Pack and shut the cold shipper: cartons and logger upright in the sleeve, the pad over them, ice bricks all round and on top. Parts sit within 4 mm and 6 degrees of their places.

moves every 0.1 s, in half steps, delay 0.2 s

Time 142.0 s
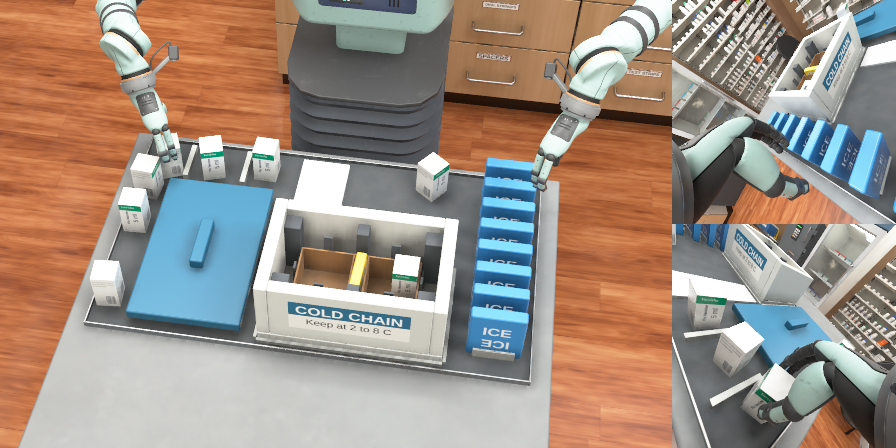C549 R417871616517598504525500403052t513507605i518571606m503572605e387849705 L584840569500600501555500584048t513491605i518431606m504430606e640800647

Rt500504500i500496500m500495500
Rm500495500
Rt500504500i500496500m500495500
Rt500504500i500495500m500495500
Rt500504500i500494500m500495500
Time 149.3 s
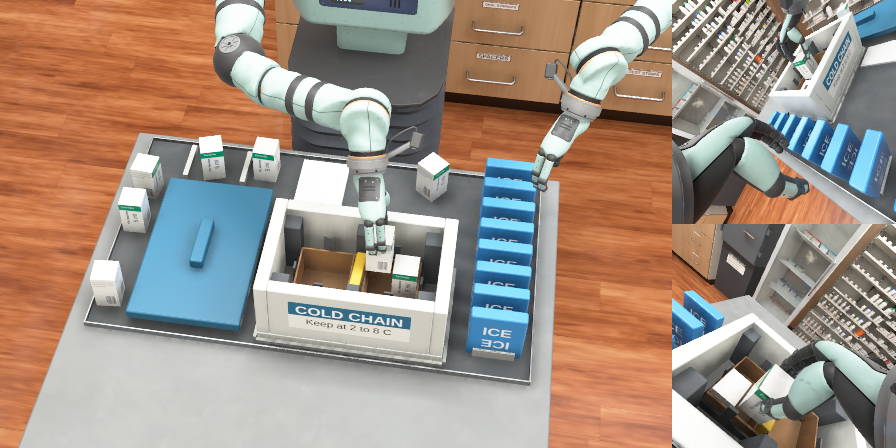C549 R514847539517599498486500401037t513513605i518562605m503563605e453816613 L584840569500600501555500584048t513491605i518431606m504430606e640799647

R500508503
R497508503
R497510503
R498510504t499513498i500492499
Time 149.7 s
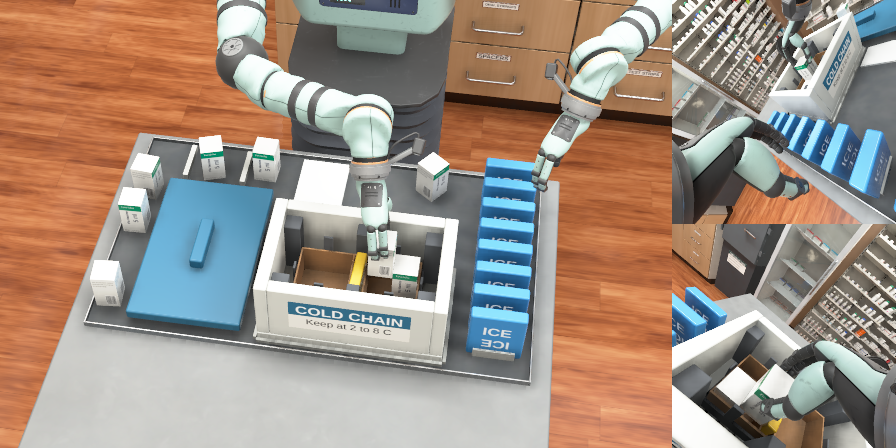C549 R515850539517599498486500401037t513513605i518562605m503563605e454818613 L584840569500600501555500584048t513491605i518431606m504430606e640799647

R498508504
R497504503
hold
hold
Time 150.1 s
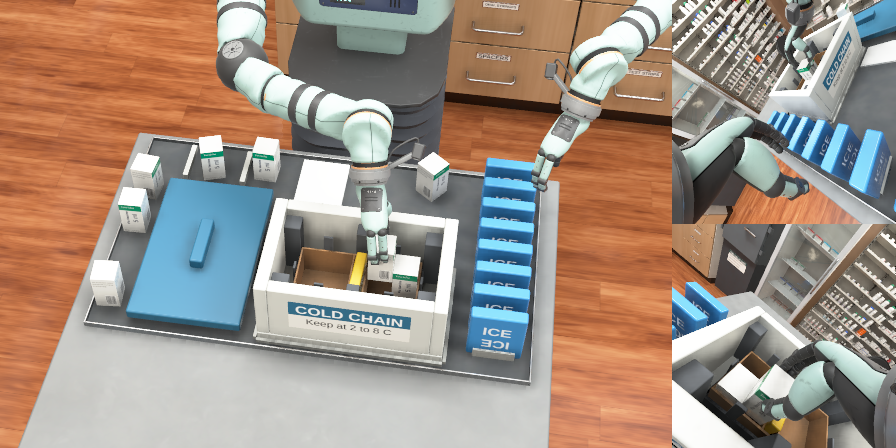C549 R515853539517599498486500401037t512513605i518562606m503563605e454819613 L584840569500600501555500584048t513491605i518431606m504430606e640799647

R498496504
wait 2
R498516504
R497538506499504499500t502513498
R497546506497506497500
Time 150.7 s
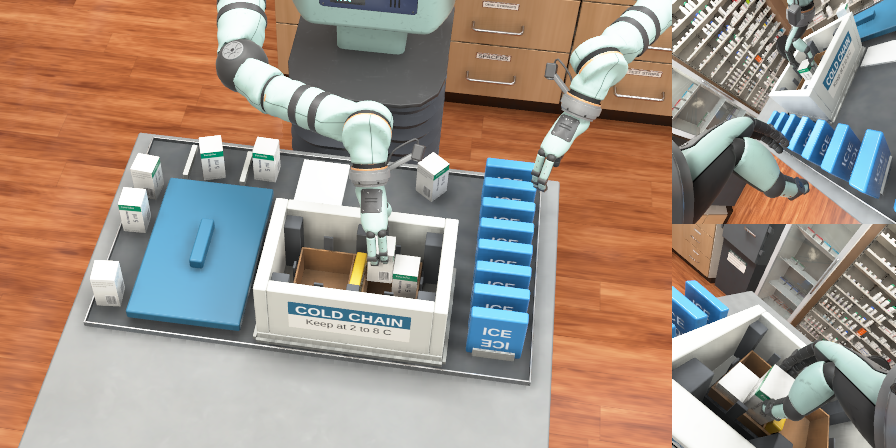C549 R515854539517599498486500401037t512513604i518562606m503563605e454820613 L584840569500600501555500584048t513491605i518431606m504430606e640799647

R497544506
R497530506499502499500
R498514504
R498506504
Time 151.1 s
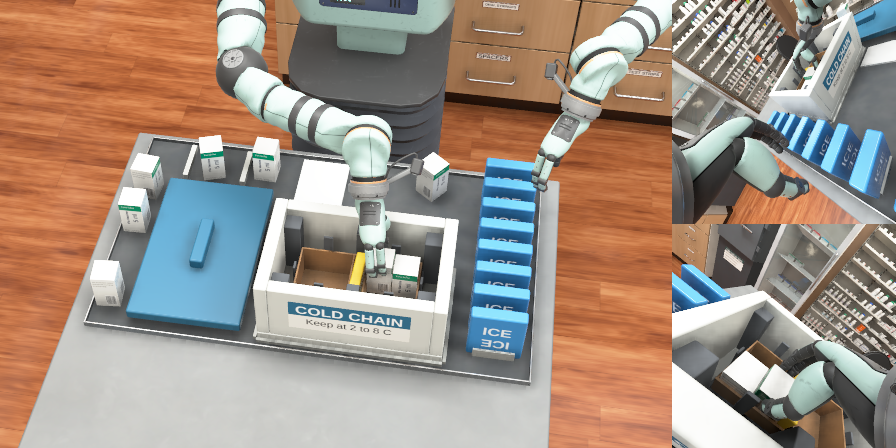C549 R515864540518598496483499401037t513513605i518562606m503563605e454826614 L584840569500600501555500584048t513491605i518431606m504430606e640799647

hold
hold
hold
hold
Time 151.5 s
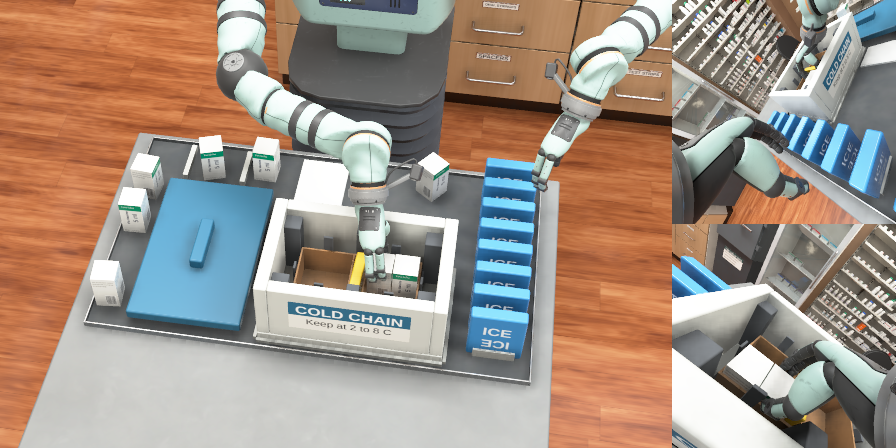C549 R515866540518598496483499401038t513513604i518563606m503563605e454826614 L584840569500600501555500584048t513491605i518431606m504430606e640799647

Rt500507499i500496499m500498499
Rt499500500i500499500m500499500
Rt500499500i500501500m500501500
Rt500498500i500502500m500502500
Rt500498500i500502500m500503500
Rt500498500i500503500m500503500
Rt500497500i500505500m500504500
Rt500499500
hold
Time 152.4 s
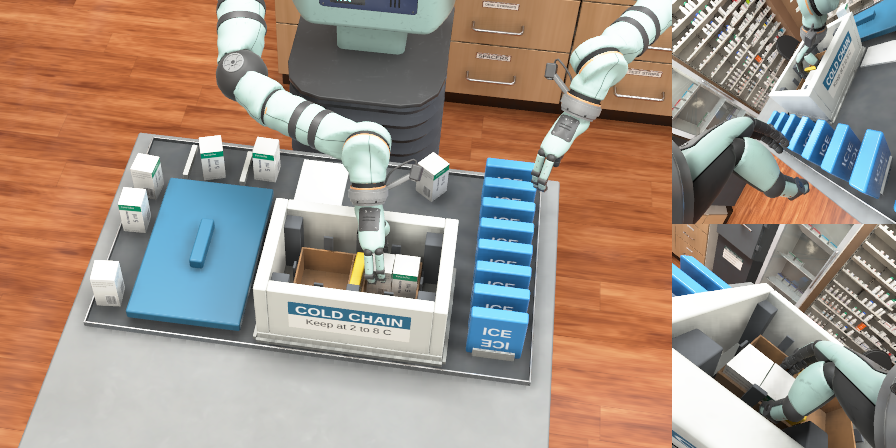C549 R515866540518598496483499401045t513510605i518567606m503567605e454826614 L584840569500600501555500584048t513491605i518431606m504430606e640799647

hold
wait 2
R498472504t500498500i500502500m500503500
R498446504
R493422507
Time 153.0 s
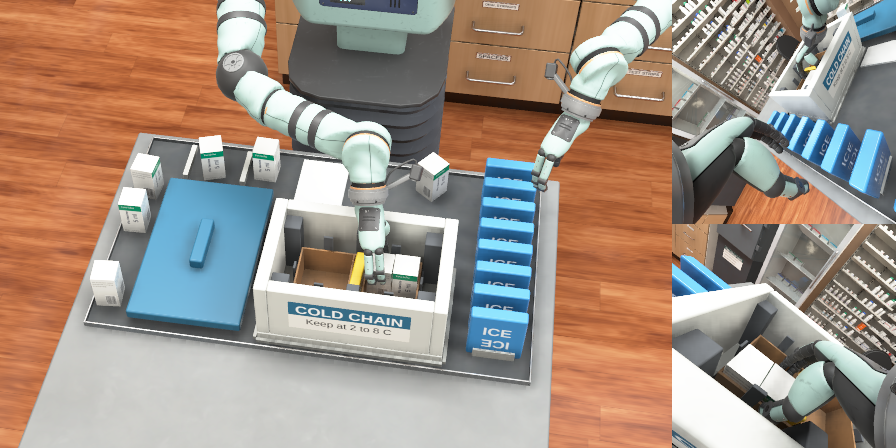C549 R515866540518598496483499401048t513509605i518570606m503569605e454826614 L584840569500600501555500584048t513491605i518431606m504430606e640799647

R482406510501500501500e485454492
R459416526e458462495
R436438542500502503500e428480503
R417468551501502504500
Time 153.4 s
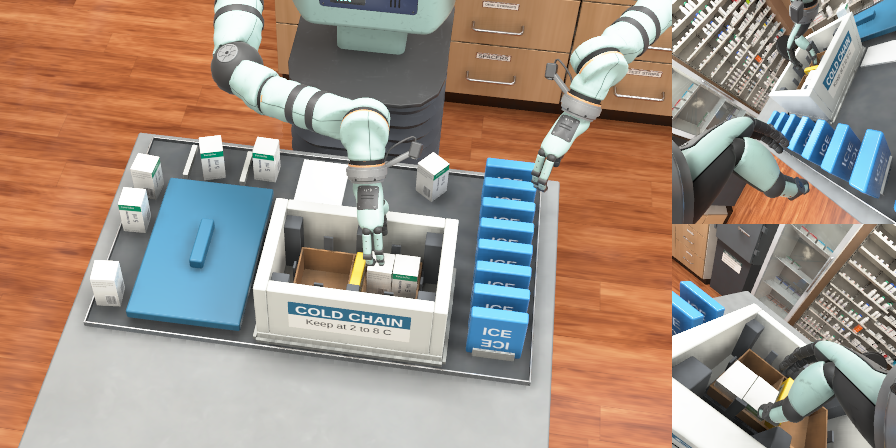C549 R512848541518598496483499401052t513507605i518572606m503572605e448818613 L584840569500600501555500584048t513491605i518431606m504430606e640799647

R407494555503502506500
R405504556503502506500
R406508557504502504500
R408508559504502504500
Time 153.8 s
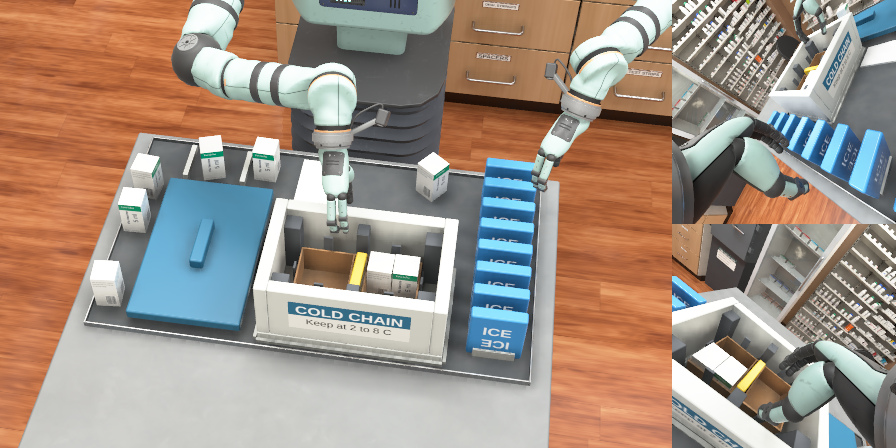C549 R494843552515599496482498402052t513507605i518572606m503572605e427819617 L584840569500600501555500584048t513491605i518431606m504430606e640799647

R408508559503502506500
R406508557503502506500
R406508557504502504500
R406508557504502504500
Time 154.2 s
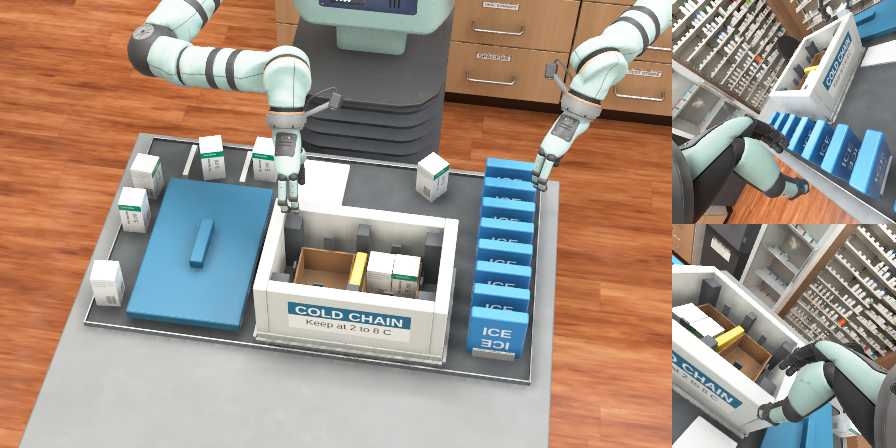C549 R476845562511599496480498402052t513507605i518572606m503572605e413820624 L584840569499600501555500584048t513491605i518431606m504430606e640799647

R406510557504502504500
R405510556503502506500
R406508557
R406508557503502503500e444490591
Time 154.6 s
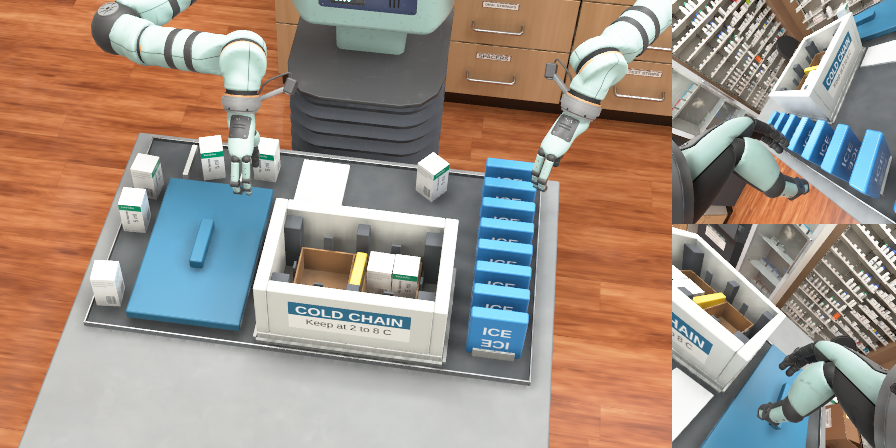C549 R454847576508600497479499402052t513507605i518572606m503572605e392818643 L584840569500600501555500584048t513491605i518431606m504430606e640799647

R406508557504502504500
R408508556503502506500
R408508556503502506500
R409508558503502506500
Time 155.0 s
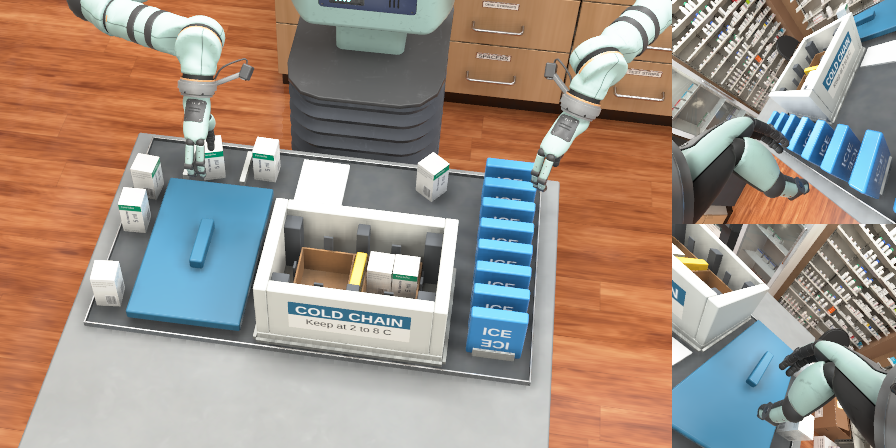C549 R433849588505600498478500402052t513507605i518572606m503572605e380814665 L584840569500600501555500584048t513491605i518431606m504430606e640799647

R412512555501502504500
R428526546501502504500
R446542535
R468548521
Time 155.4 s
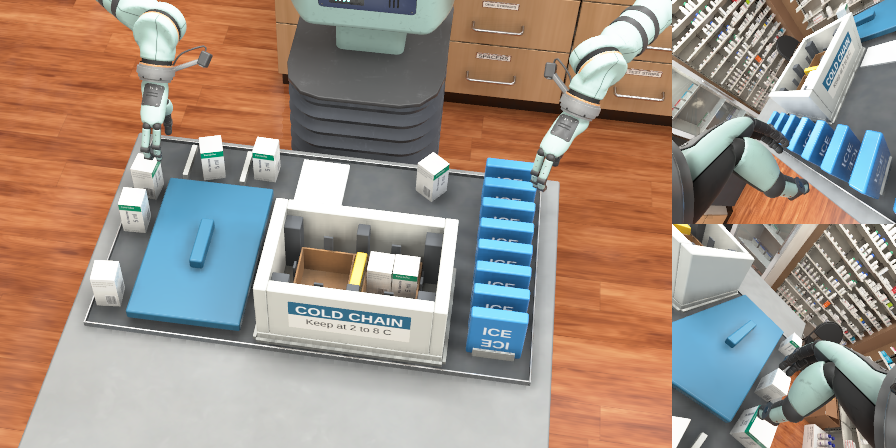C549 R414852599501600499477499403052t513507605i518572606m503572605e377801686 L584840569500600501555500584048t513491605i518431606m504430606e640799647

R485540508
R497522503
R500506503
hold
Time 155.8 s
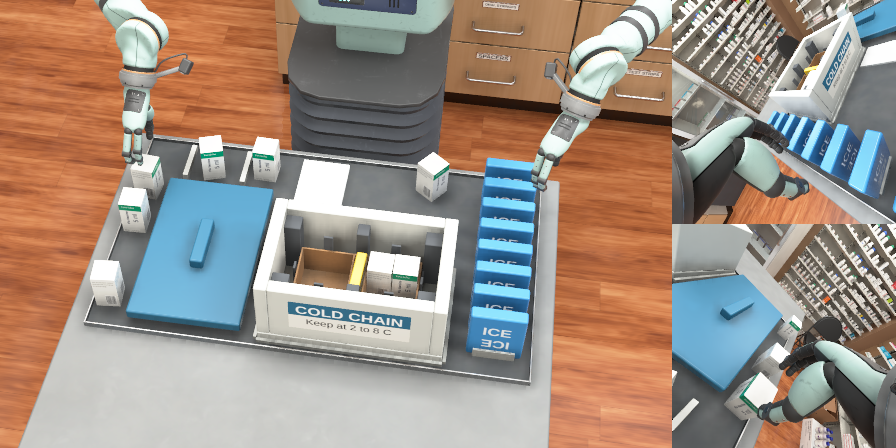C549 R408862603501600500476500403052t513507605i518572606m503572605e377800689 L584840569500600501555500584048t513491605i518431606m504430606e640800647

hold
hold
hold
R501498499
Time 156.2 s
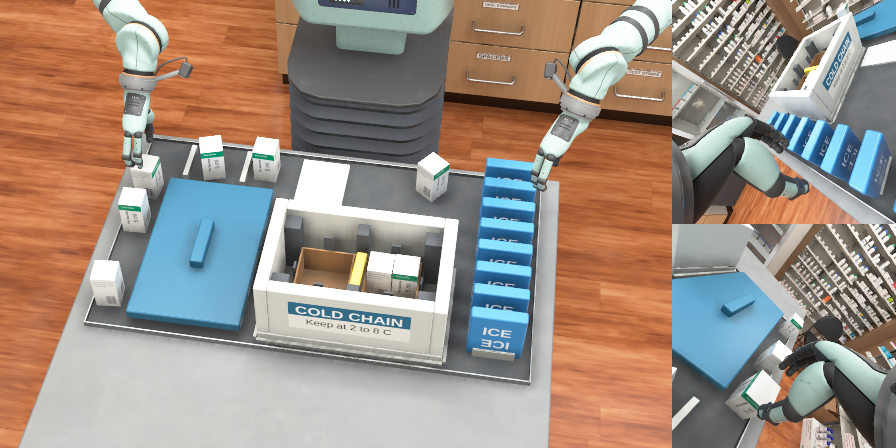C549 R408862603500600500476500403052t513507605i518572606m503572605e377800689 L584840569500600501555500584048t513491605i518431606m504430606e640799647

hold
hold
hold
hold
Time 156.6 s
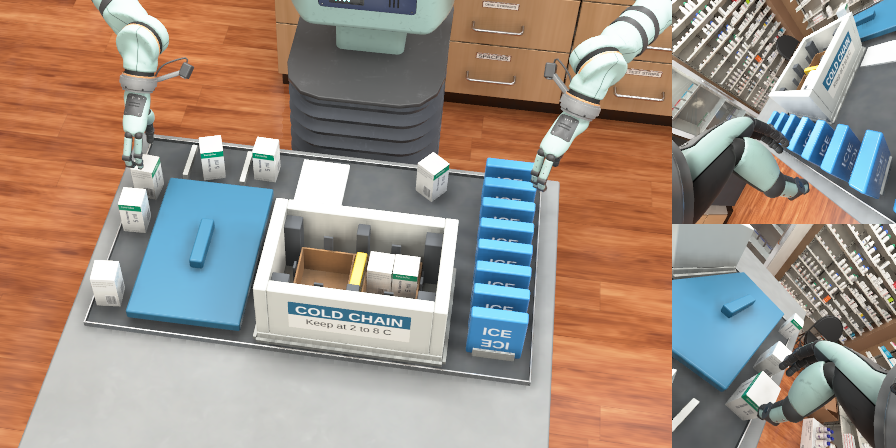C549 R408862602500600500476500403052t513507605i518572606m503572605e377801689 L584840569500600501555500584048t513491605i518431606m504430606e640800647

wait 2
R501516501
R501534501501500501500
R500538500
R499532501
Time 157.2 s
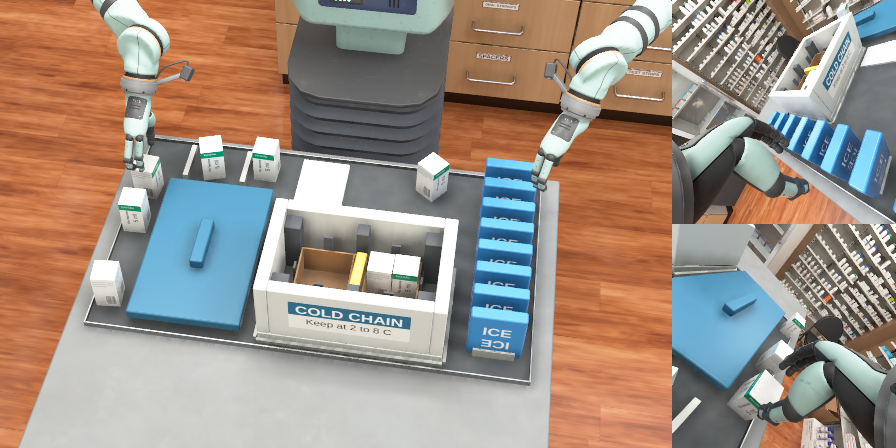C549 R408866602500600500476500403052t513507605i518572606m503572605e377804688 L584840569500600501555500584048t513491605i518431606m504430606e640800647

R500518503
hold
hold
R501498501
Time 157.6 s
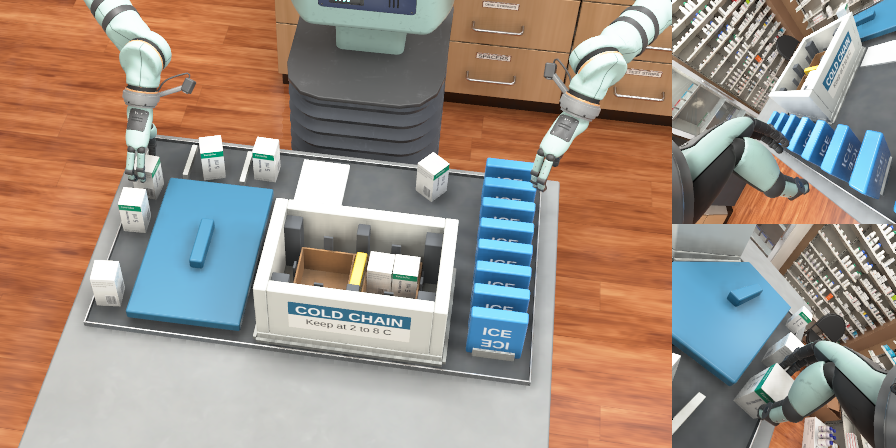C549 R408871602500600500476500403052t513507605i518572606m503572605e376808687 L584840569500600501555500584048t513491605i518431606m504430606e640799647

hold
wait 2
Rt500505500i500496500m500495500
hold
Rt500505500m500495500
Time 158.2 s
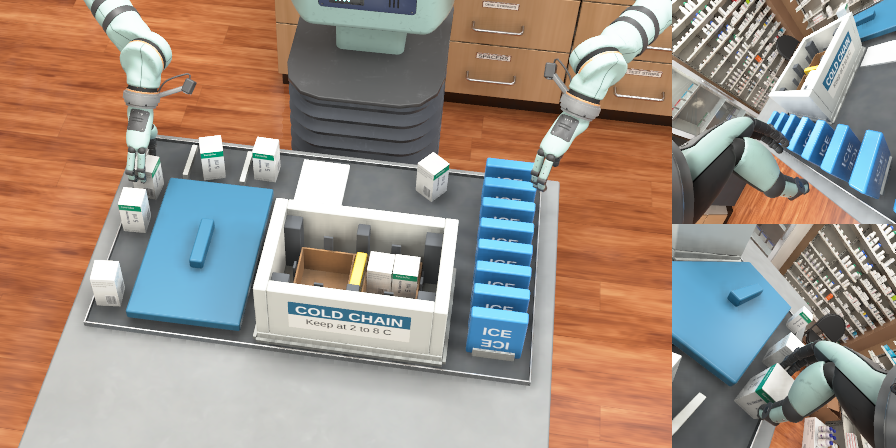C549 R408871602500600500476500403052t513507605i518572606m503572605e376808687 L584840569500600501555500584048t513491605i518431606m504430606e640799647

Rt500504500i500495500m500495500
Rt500504500i500495500m500495500
Rt499504500i500495500m500495500
Rt499500500i500499500m500499500
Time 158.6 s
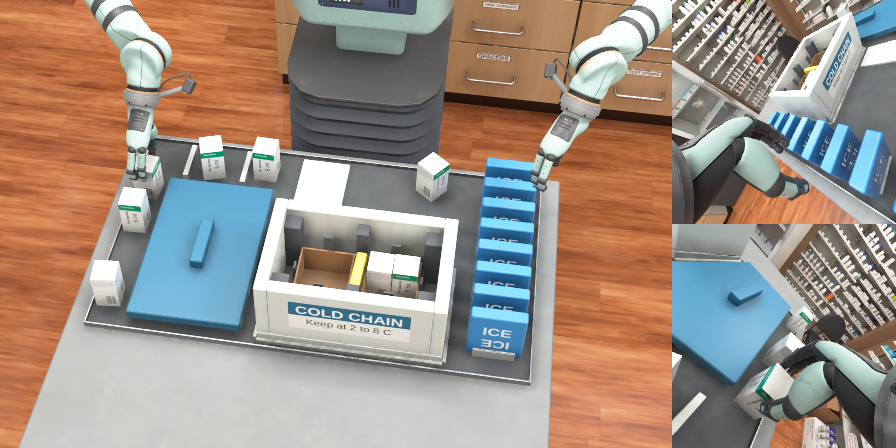C549 R408871602500600500476500403041t513513605i518566606m503566605e376808687 L584840569500600501555500584048t513491605i518431606m504430606e640799647

Rt500505499i500497499m500499499
Rt501510499i499494499m500498499
Rt501514498i499492499m500496499
Rt501512498
